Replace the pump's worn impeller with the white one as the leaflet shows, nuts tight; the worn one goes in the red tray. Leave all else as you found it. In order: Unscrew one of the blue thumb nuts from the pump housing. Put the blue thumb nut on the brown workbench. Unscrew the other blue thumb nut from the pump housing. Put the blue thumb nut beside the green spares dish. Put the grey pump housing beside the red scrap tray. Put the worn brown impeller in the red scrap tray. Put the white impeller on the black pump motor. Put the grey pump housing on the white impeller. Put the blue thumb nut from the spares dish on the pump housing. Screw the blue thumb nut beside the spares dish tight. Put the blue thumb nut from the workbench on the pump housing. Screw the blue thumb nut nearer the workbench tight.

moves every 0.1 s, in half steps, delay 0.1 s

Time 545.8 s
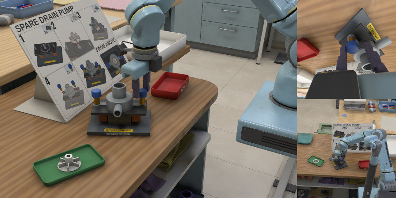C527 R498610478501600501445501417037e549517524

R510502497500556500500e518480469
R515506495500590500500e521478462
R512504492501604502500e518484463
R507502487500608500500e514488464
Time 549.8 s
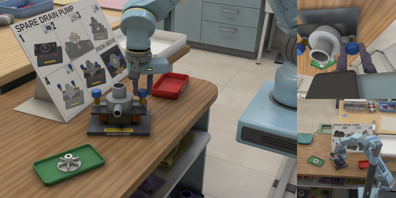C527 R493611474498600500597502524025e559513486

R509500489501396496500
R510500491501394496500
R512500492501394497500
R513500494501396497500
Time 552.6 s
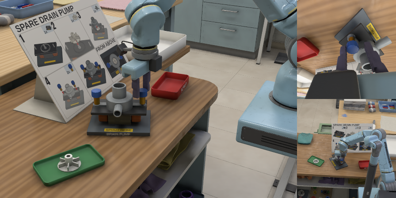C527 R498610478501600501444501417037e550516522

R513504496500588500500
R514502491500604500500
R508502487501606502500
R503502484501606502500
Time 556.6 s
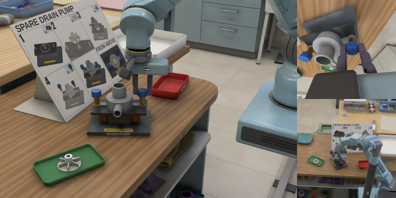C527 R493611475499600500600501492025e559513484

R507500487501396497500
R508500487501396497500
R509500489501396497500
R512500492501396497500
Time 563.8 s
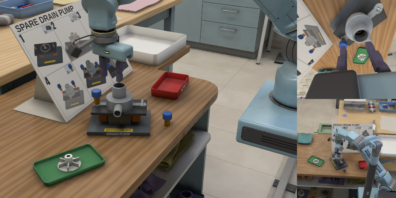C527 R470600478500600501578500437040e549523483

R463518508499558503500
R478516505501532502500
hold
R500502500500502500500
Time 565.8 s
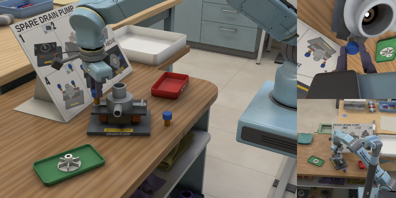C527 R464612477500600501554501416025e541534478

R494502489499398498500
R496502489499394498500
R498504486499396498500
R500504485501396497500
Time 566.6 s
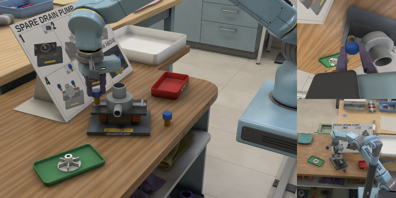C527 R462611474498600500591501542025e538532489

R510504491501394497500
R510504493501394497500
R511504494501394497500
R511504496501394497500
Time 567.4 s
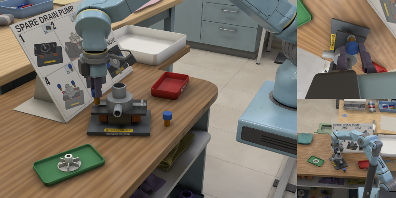C527 R467611473500600499447501585025e537530501

R507504508502396499500
R505504509502396499500
R503504510502394499500
R501504510502394499500
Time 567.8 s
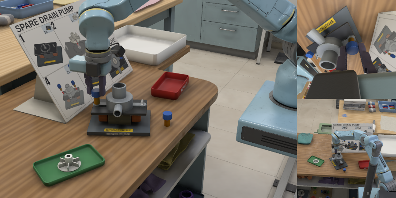C527 R468611475500600500403500523025e536530507

R499504511500394500500
R495504510499394498500
R494504508501398497500
R492504507502404499500
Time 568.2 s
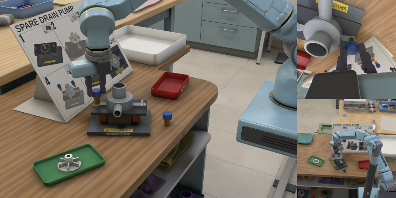C527 R468611477500600500415500447025e535532513

R495504504502438499500
R496504501501476497500
hold
hold
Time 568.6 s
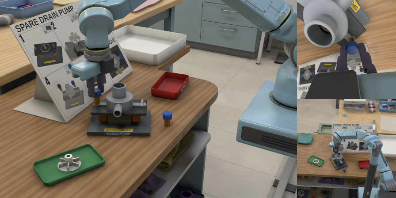C527 R467611478500600500441500420025e534533516

R499504498502500499512
hold
hold
hold
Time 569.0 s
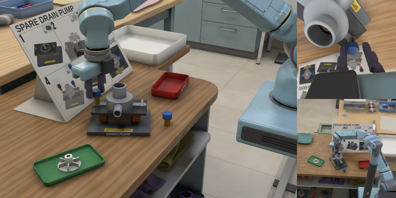C527 R467611478500600501441500420037e534533516

R499502498500504500500
R506502498500538500500e510486478
R511498496498580501500e520472458
R512494492499600503500e521474460
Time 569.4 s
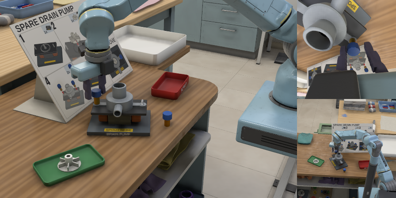C527 R468612478501600501425501433037e534532514

R508498491500604500500e513486467
R502500487500604500500
R499500484501606502500
R497500484501606502500
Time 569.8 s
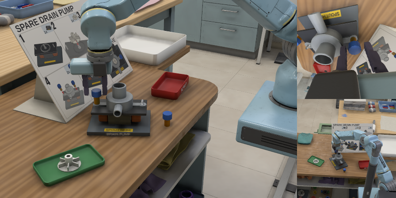C527 R470611475501600500400501507037e538528506

R493500485500608500500
R491500486500608500500
R490500488500606500500
R487500492501608502500
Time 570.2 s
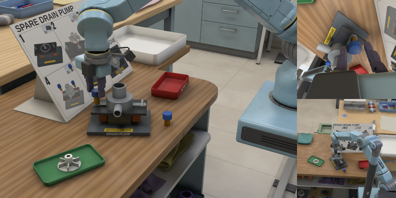C527 R468611472501600500437501577037e539529498

R484500495501608502500
R485502499500608500500
R484502503500608500500
R485500505501608502500
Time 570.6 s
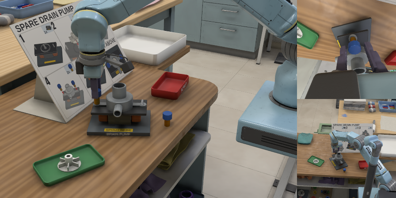C527 R465611471500600500504500600037e538531491

R485500507499606503500
R488502510498608501500
R491500511500608500500
R493500513501606502500
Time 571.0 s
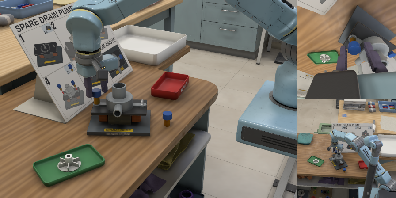C527 R462612472500600499582500557037e538534485

R497500516501608502500
R499500517500606500500
R503500516498608501500
R505500515499608503500
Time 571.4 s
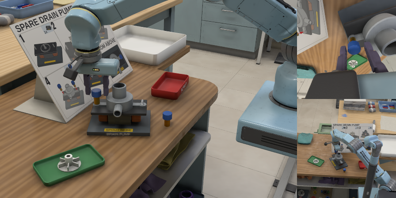C527 R461612476500600500597500478037e539536480

R508500512501606502500
R511500507501590502500
R511500503501566502463
R506500500500538500500
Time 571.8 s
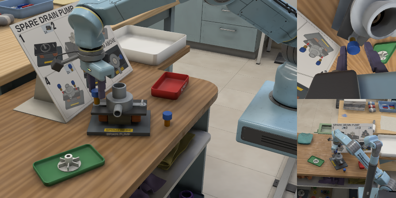C527 R463612478500600501557501418037e541537474

hold
hold
hold
R500502500500500500500
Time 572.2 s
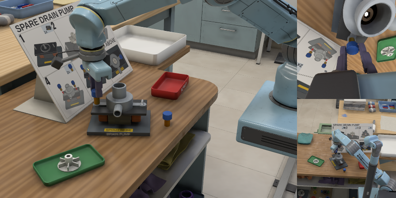C527 R464612477500600501548500412025e542537472

R500502500500498500500
R497502497500468500500
R494502494500426500500
R493502492499402498500
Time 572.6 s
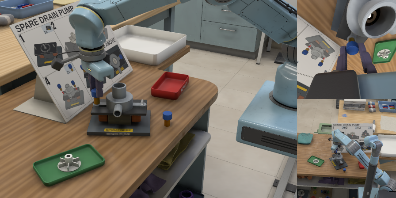C527 R464612477500600500556501417025e542536473

R494502489499398498500
R496502489501396497500
R498502488501396497500
R502502487501396497500
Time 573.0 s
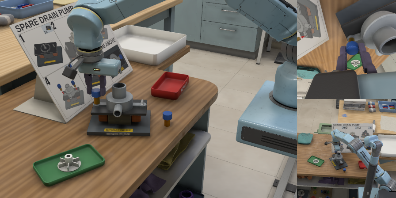C527 R462611475499600500599501489025e540534480

R504502486501396497500
R507502487501398497500
R507502489501398496500
R510502491501398496500
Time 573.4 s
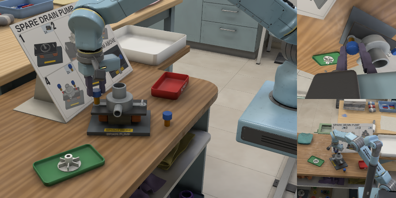C527 R463611473498600499577502563025e539532485

R512502492501396497500
R513502496501396497500
R514502498501398497500
R513502500503398497500
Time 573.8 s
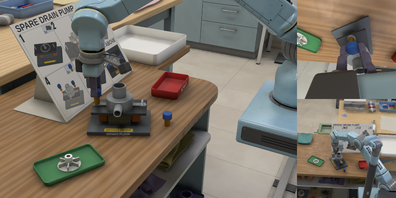C527 R465611472499600499509501600025e539531492

R513502502503398497500
R512500505501398497500
R511500507502398499500
R509500508502396499500
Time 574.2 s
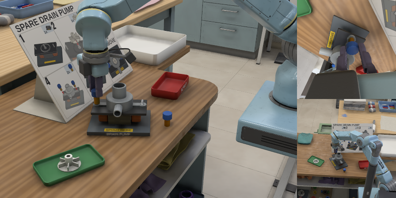C527 R467611473500600499436501577025e538529498

R507500510502396499500
R506498511502396499500
R504498511502396499500
R502498512502396499500
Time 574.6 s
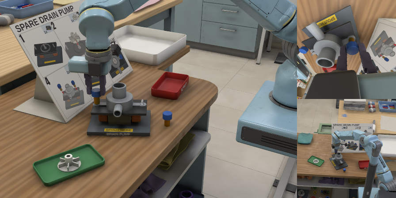C527 R468611475500600500400500508025e537529505

R499496511502398499500
R497496509502398499500
R495496510502398499500
R495494506499428498500
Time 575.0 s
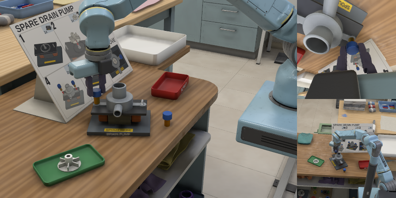C527 R468611477500600500425500434025e536530511

R499496503499472498500
hold
hold
R500496500500500500512
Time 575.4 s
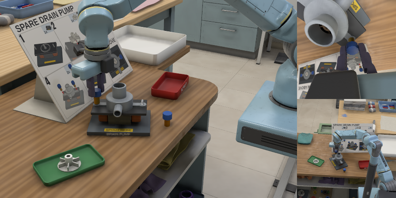C527 R467611478500600500441500419025e535532514

hold
R500496500
hold
R502500499500514500500
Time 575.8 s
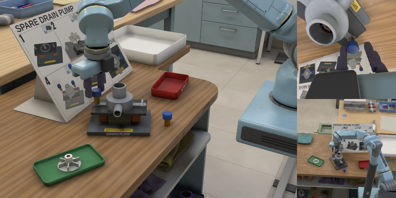C527 R467610478500600500441500419037e535531514

R508502498500550500500e509488481
R513504496500584500500
R512502490500598500500
R507502489500602500500
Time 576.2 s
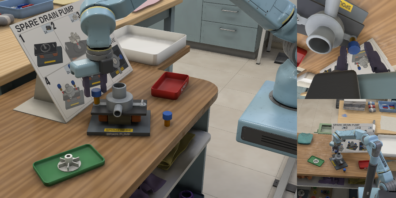C527 R469611477500600500412500453037e537529510

R504502486500604500500
R499500484500606500500
R495500483501608502500
R493500485501608502500
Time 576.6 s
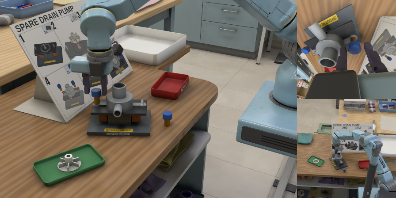C527 R469611474501600500405501531037e538528503

R492500488500606500500
R488500489500608500500
R487502492500608500500
R486500496501606502500
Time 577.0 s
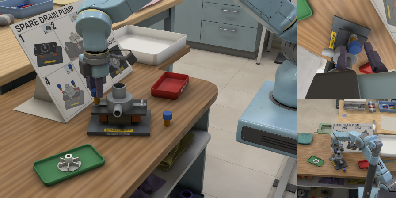C527 R467611471500600500458501591037e539529495

R483500499501608502500
R484500501500608500500
R487502504498606501500
R486500509499608503500
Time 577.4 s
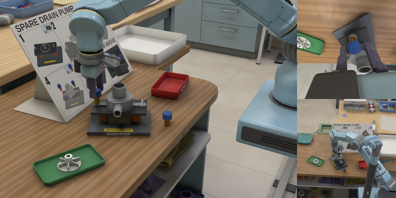C527 R464611471500600500538500592037e538532489

R488500510501606502500
R492500513500606500500
R494500514500608500500
R497500516501606502500
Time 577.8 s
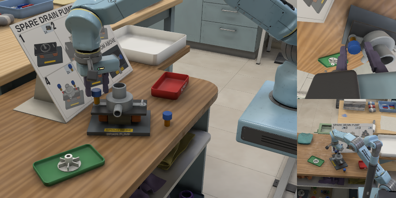C527 R462611473500600500594500535037e538534483

R499502515501606502500
R503500516499608503500
R507500515499610503500
R510498512498604501500
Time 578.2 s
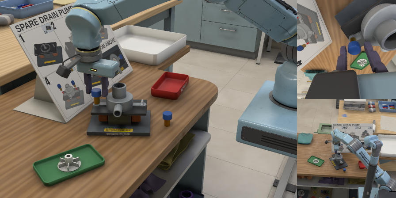C527 R462612477499600500589501455037e539536478

R511500507500586500500
R509500503501562502463
R506500498501534502500
hold
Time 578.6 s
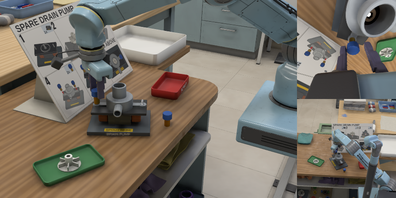C527 R464611478499600500550501413035e542537473

hold
R500500500500500500500
hold
R500500500500494500500
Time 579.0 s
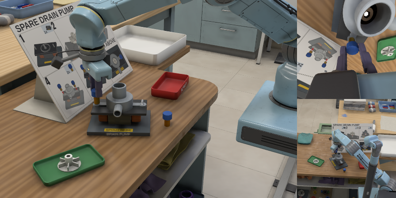C527 R464611477499600501548501412025e542537472

R497500497499460498500
R494500494499420498500
R495502491499400498500
R496502489501396497500
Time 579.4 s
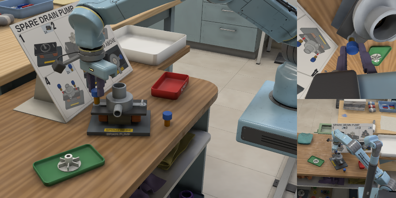C527 R463611477499600500579501439025e541536475

R498502488501398497500
R500502487501396497500
R503502489501398496500
R505502488501396496500
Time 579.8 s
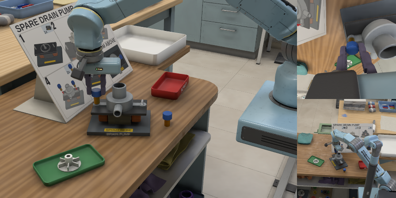C527 R462611474498600500599502513025e540534481

R507502489501396497500
R508502491501398497500
R510502493503398497500
R511502494503398497500
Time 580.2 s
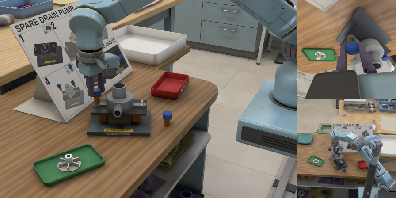C527 R463611472498600499560502580025e539532487

R511500496503398497500
R512500498503396497500
R513500500503396497500
R511500503501398497500
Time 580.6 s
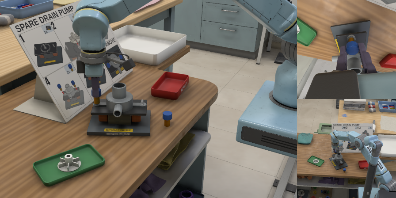C527 R466611472500600499485501599025e539530493

R512500505502396499500e500494521
R511500507502396499500
R509500508502398499500
R507498510502398499500
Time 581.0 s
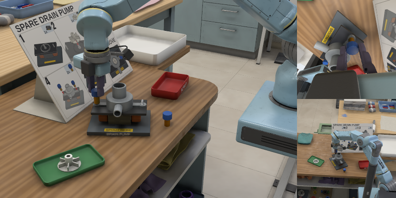C527 R468611473500600499419501559025e538529499

R506498511502398499500
R504498511502396499500
R499496511502398499500
R497496511502398499500
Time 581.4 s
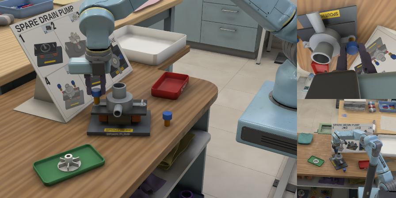C527 R468611476500600500401500484025e537529506

R497496509500398500500
R494494508499402498500
R495494506501436497500
R499494503500478500500
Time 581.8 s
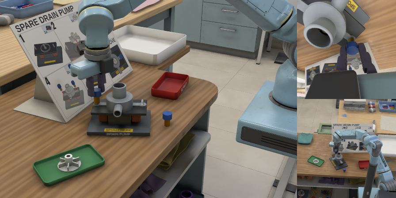C527 R467611478500600500437500422025e535531512

hold
hold
R502494499500500500512
hold
hold
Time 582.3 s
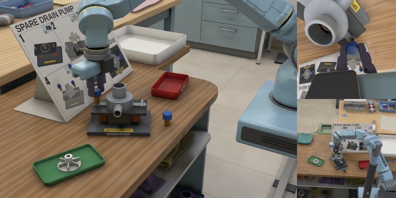C527 R467611478500600500441500419025e535531513

R500502500
R500502500500504500500
R506504498500538500500
R511506496500576500500
